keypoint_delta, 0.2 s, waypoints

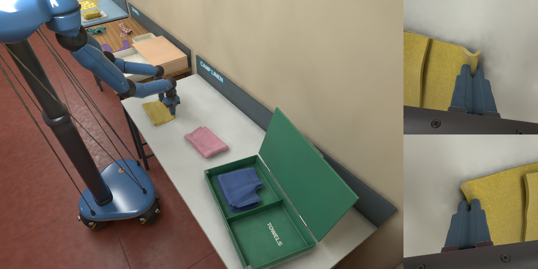R -237 1083 1309, -5 100 -3, -87 -6 -49, 4. L -328 1084 1461, -5 100 -3, 86 6 50, 5. Base. Camera 1111, -3 70 71, 100 4 0

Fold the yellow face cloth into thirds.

R496489498500499500508501504 L495489497502500501510502506
